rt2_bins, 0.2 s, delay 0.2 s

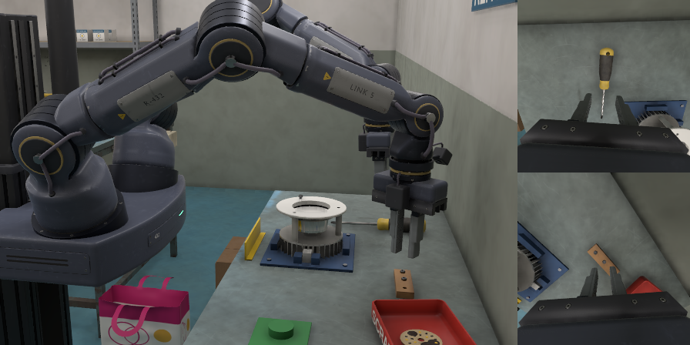R 626 -114 71, 0 0 -100, 82 -58 0, 22. L 593 171 99, 5 0 -100, -12 -99 0, 44. Base. Camera 543 -1013 415, -17 95 -24, 98 18 0

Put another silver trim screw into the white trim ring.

0 128 128 125 128 128 128 205 128 128 128 128 128 128 153 128 128 128
